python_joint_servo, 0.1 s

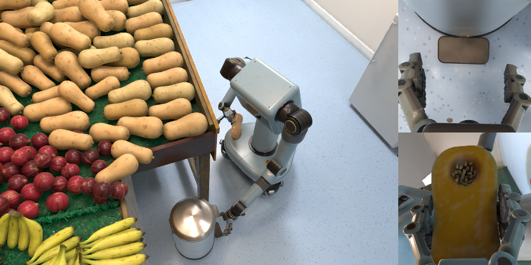R joints -34 21 105 131 -79 150, 141 -132 423, 32 93 17, -28 26 -92, 88. L joints 30 1 55 17 -33 -30, 538 218 81, 44 -14 -89, -32 -95 0, 104. Torso joints 24. Camera 1024 681 1864, -36 -50 -79, -80 60 -1
right.servo_j([-0.597, 0.366, 1.834, 2.289, -1.381, 2.611])
right.gripper.move(0.088)
left.servo_j([0.517, 0.017, 0.960, 0.296, -0.573, -0.532])
left.gripper.move(0.104)
torso.move(0.024)

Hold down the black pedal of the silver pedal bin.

right.servo_j([-0.597, 0.365, 1.834, 2.290, -1.383, 2.612])
right.gripper.move(0.071)
left.servo_j([0.654, 0.008, 0.703, 0.296, -0.492, -0.555])
